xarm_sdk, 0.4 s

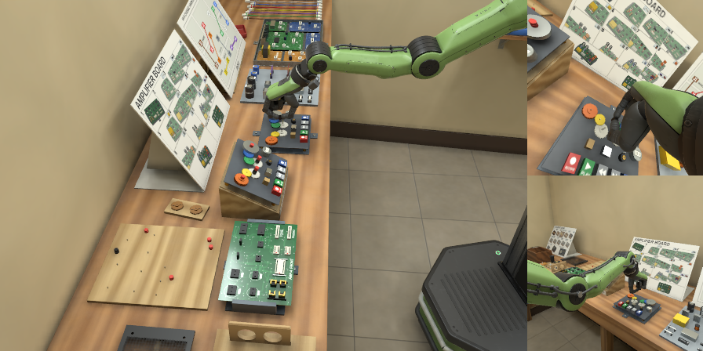R 720 -305 69, -1 0 -100, 94 -34 -1, 0, tips 18 35 106, 19 55 108, 6 45 64, -10 42 57. Base. Camera 957 913 894, -12 -76 -64, -99 17 -2
arm.set_servo_cartesian([719.8, -304.9, 68.8, -179.6, 0.0, 70.0])
arm.set_gripper_position(1)
arm.move_thumb(17.6, 34.7, 106.1)
arm.move_index(18.7, 54.9, 108.1)
arm.move_middle(6.4, 44.6, 64.4)
arm.move_ring(-9.9, 42.2, 56.9)
base.move(0.0, 0.0, 0.0)

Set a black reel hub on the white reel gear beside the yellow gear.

arm.set_servo_cartesian([719.8, -305.2, 61.9, -179.7, 0.1, 69.9])
arm.set_gripper_position(0)
arm.move_thumb(18.1, 38.4, 104.1)
arm.move_index(19.3, 50.9, 106.0)
arm.move_middle(6.4, 44.6, 64.3)
